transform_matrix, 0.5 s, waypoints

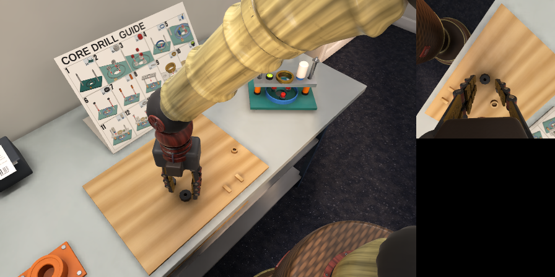R 471 103 66, 0 -1 -100, 77 64 0, 48. Camera 170 294 700, 46 -42 -78, -69 -72 -1
matrix: -0.641 0.767 0.005 0.471 0.767 0.641 -0.005 0.103 -0.007 0.000 -1.000 0.066; gripper: 0.048

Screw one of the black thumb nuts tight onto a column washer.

matrix: -0.641 0.767 0.002 0.470 0.767 0.641 0.002 0.101 0.000 0.003 -1.000 0.032
